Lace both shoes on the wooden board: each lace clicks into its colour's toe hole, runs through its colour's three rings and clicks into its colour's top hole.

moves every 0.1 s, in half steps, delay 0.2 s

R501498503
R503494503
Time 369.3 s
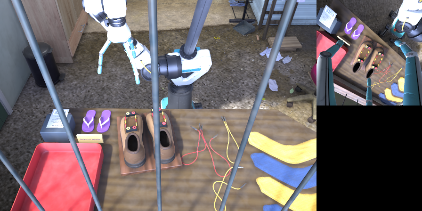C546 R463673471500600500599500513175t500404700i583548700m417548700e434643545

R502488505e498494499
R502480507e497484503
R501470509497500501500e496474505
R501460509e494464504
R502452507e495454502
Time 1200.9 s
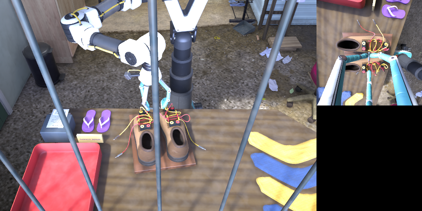C546 R485699447491600498534505594039t500490699i507504700m448530700e419638498

R451428498496494516500e487448512
R451430498495492513500e479446520
R460442499493494508500
R470456501492494503500
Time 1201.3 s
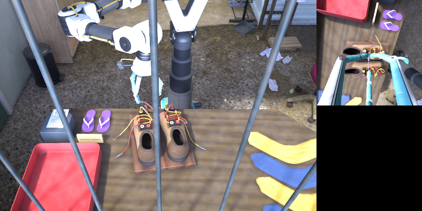C546 R476688446483598495530510595039t500490699i507504700m448530700e417630500

R484476502
R493486502
R499494502499500502500
hold
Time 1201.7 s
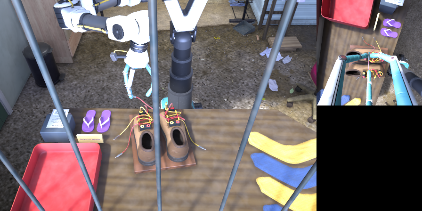C546 R472682445482598492528513595039t500490699i507504700m448530700e415627502

hold
hold
hold
hold
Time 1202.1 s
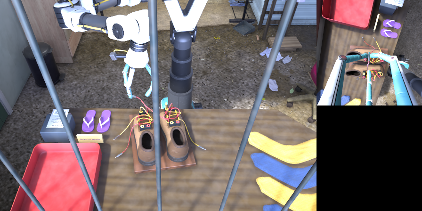C546 R472682445481598492528513595039t500490699i507504700m448530700e415627502

hold
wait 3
R495488502
R489478500
R478466500
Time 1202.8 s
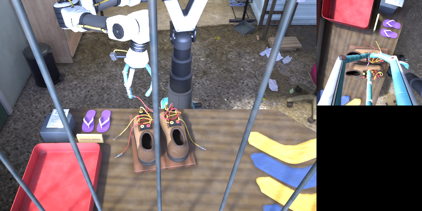C546 R472682445481598492528513595039t500490699i507504700m448530700e415627502

R478462496500496500500e487478516
R511468476504478501500e515468489
R552482454509458504500e548460459
R590494439515442506500e579458434
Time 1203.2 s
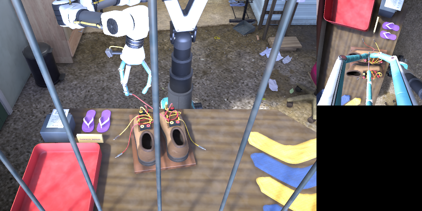C546 R469677444481598492525513596039t500490699i507504700m448530700e414624503

R605500434517436507500
R610502444518434505500
R610504459518432505500
R613510475518432503500e591488447
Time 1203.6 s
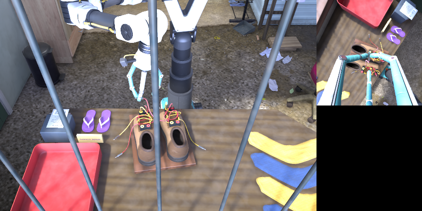C546 R484677433481598495490503599039t500490699i507504700m448530700e429618491

R613512490518430503500e585482458
R614516510518430503500e580484465
R615518525516432502500
R617522537517432500500
